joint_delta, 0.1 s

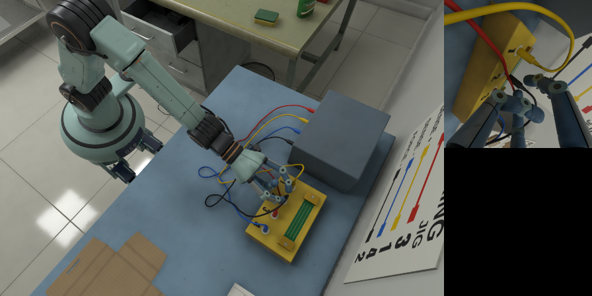R joints -7 15 111 -164 28 164, 675 46 75, 93 -2 -37, 37 4 93, 27, tips 0 28 102, 16 9 147, -15 8 146. Torso joints 55. Base. Camera 723 -209 744, -33 37 -87, 81 58 -6

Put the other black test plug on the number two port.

R500500500500500500485t500500500i489494499m510495499
